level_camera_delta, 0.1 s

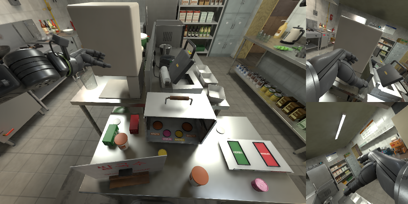R 358 -7 313, -22 14 97, 90 -35 26, 81, tips 13 -10 103, 18 89 104, 3 90 105, -11 90 102, -24 88 86. L -181 176 404, 75 43 50, 51 12 -85, 65, tips 13 -2 105, 18 -78 106, 3 -80 105, -10 -79 102, -23 -77 91. Base. Camera 671, 0 70 72, 100 0 0

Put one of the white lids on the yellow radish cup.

R500500500500500500500 L489570531493519525485t500481499i500509500m500507499r500501500l499497499 B500500500
